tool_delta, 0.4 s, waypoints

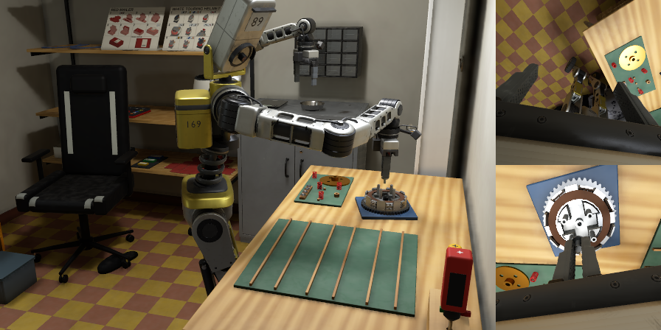R 429 517 1529, 0 100 0, -7 0 -100, 11. L 222 289 2011, 0 100 0, 46 0 -89, 110. Base. Camera 640, 0 30 95, 100 1 0

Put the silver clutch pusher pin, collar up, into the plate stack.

R505504503500500501490 L500500500 B500500500
